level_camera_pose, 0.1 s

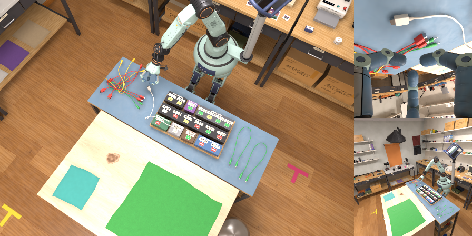R -159 1526 878, -38 83 -40, -4 -45 -89, 24, tips 0 -20 133, 17 10 132, -17 10 132. Base. Camera 1626, 2 92 38, 100 -2 0
R460881470462583460496455411024t500500500i500500500m500500500 B500500500

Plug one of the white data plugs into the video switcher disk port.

R461882469456584468504466406024t500500499i500499500
